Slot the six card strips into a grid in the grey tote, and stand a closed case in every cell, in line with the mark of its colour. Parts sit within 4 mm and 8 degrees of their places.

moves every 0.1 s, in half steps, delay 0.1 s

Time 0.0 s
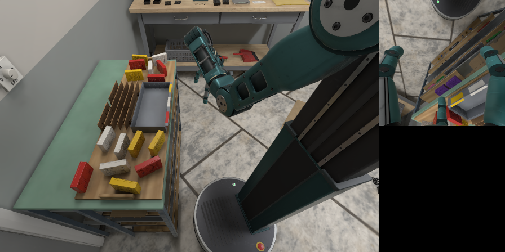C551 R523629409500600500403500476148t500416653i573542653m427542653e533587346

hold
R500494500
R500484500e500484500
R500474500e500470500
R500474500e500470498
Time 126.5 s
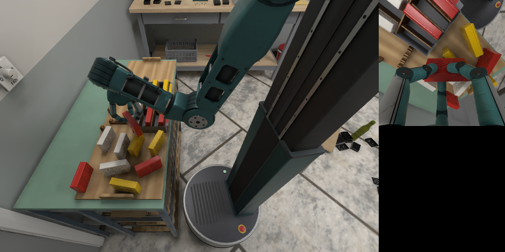C551 R444622364499600498509498400027t500481652i518510652m478513653e507590338

R491502570500556502500i496501499m509494496
R493504568500554500500i496501499m509494496
R492504564500550500500i496501499m509494496
R492506551500542500500i496501499m509494496
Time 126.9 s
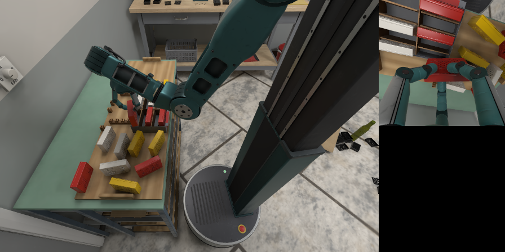C551 R442623379497600498469497405027t500481652i518510652m478513653e499587345

R494508542500532500500i496501499m509494496
R497508526500520502500i496501499m509494496
R499506514500512502500i496501499m509494496
R501504504i496501499m509494496
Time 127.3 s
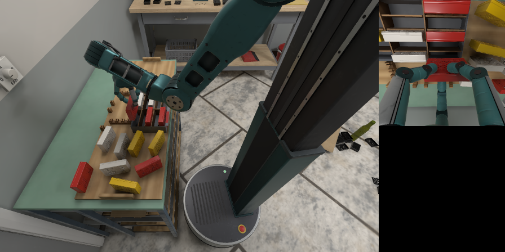C551 R441625387496600498449496414027t500481652i518510652m478513653e494584350

Ri496501499m509494496
R500500500502500500500i496501499m509494496
Ri496501499m509494496
Ri496501499m509494496
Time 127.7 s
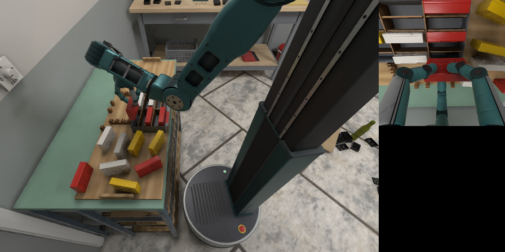C551 R441625387496600499448497415027t500481652i518510652m478513653e494584350

R500506498i496501499m509494496
R503516496500500498500i496501499m509494496
R503526496i496501499m509494496
R500530498i496501499m509494496
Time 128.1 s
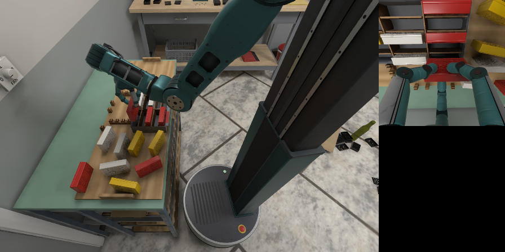C551 R441627387497600499448497415027t500481652i518510652m478513653e494584350

R500530500i496501499m509494496
R500528500i496501499m509494496
R502534500i496501499m509494496
R500544500i496501499m509494496
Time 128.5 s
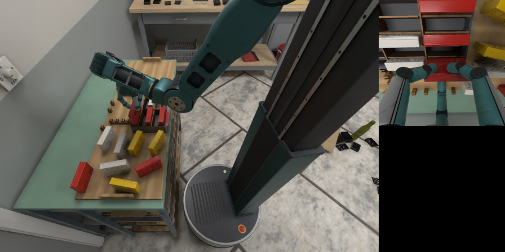C551 R441634387497600499448497415027t500481652i518510652m478513653e495584349

R500546500i496501499m509494496
R500540500i496501499m509494496
R500526500i496501499m509494496
Ri496501499m509494496
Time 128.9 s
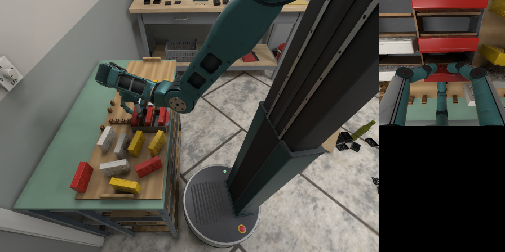C551 R441643387497600499448497415027t500481652i518510652m478513653e495585349

Ri496501499m509494496
Ri496501499m509494496
Rt500503499i496500499m508495497
Rt500501500i498500500m504498499
R502498500t500499500i501500500m499500500
Rt500499500
R502498500t500498500i502501500m499501500
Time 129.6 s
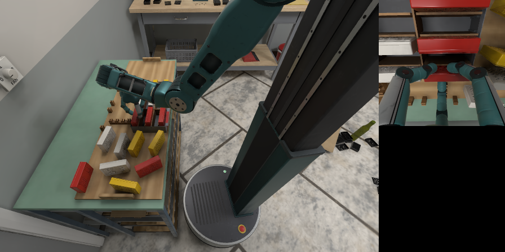C551 R441643387497600499448497415028t500481652i518510652m477513653e496585349

R502492500t500497500i503502500m499501500
R500480500t500496500i504502500m497502499
R501468494500496500500t500489500i509505500m493504499
R501460484500490500500t500485500i512507500m490506499
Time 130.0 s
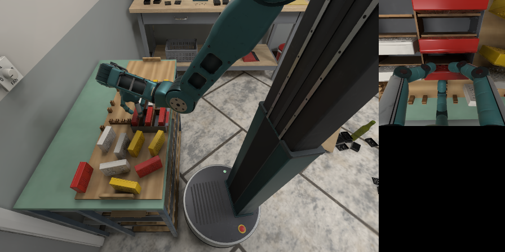C551 R442641387497600499448497415034t500477652i520512652m475515653e496585349

R501468462500476498500m493504500
R501480439500460498500m497502500
R503490421500450498500
R504496417500446498500
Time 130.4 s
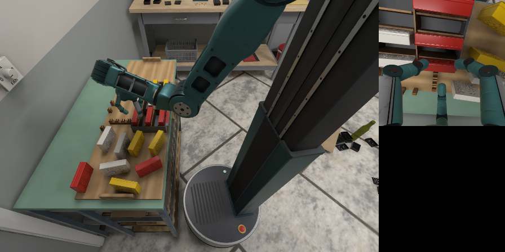C551 R442635379497600499463498407058t500463652i531518652m467519653e499587345

R504502417500446498500m501500500
R503506419500446498500
R502510427500450498500
R502514437500456498500
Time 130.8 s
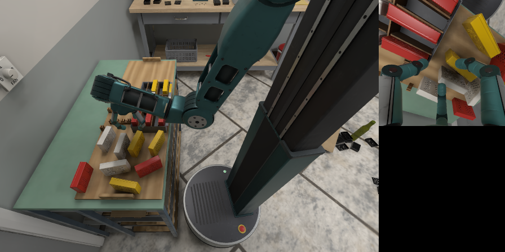C551 R442635362500600499502499400059t500463652i532519652m467519653e507591338

R501518453500468500500
R500522469500480500500
R501516484500490500500
hold
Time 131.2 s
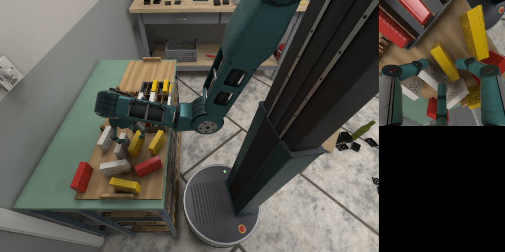C551 R443639351501600500527500404059t500463652i532519652m467519653e512592335

hold
R500520502t500501500m501499500
R500538502t500506500i495497500m506496500
R502530500t500512500i490494500m511494500
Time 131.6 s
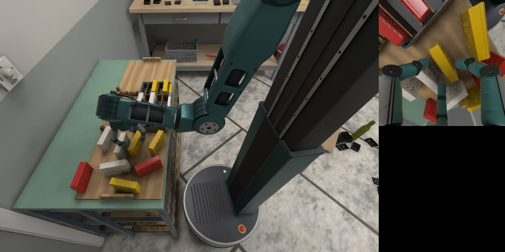C551 R443641351500600500529500404059t500463652i532519652m467519653e513592334

Rt500512500m511494500
Rt500512500i490494500m511494500
Rt500502500i496497500m502499499
Rt500503499i495497499m505497498
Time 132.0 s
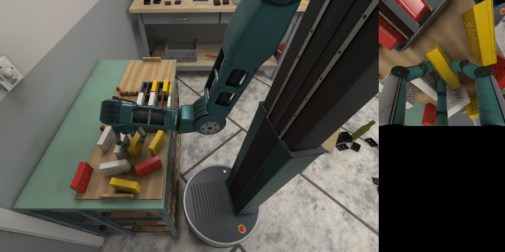C551 R443644351501600500529500404034t500476652i523513652m478512653e513592335

R500498500t500503498i495497497m505497497
R500488500t500505498i494496497m506497498
R500472500t500504499
R500448500
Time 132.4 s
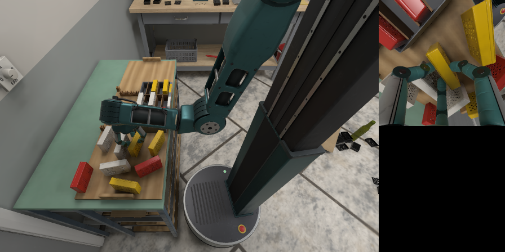C551 R443644351501600500529500404030t500478652i522513652m481511651e513592335

R499428504
R497414528
R495416556
R495438591
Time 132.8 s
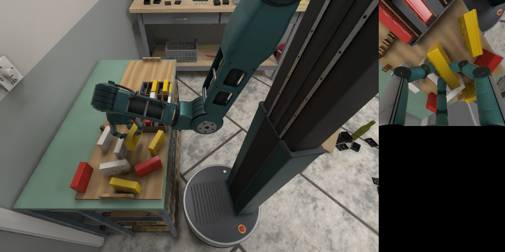C551 R443629353500600500529500404029t500479652i522513652m482511651e511592335

R492464617498498498500
R492480629
R494488629500496498500
R494494629502492498500
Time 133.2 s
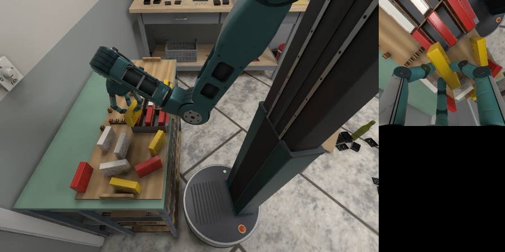C551 R441620375501600499529499404029t500479652i522513652m482511651e504589343

R492496629502490500500
R492500629502490500500
R492504629502488500500
R492508627502486500500
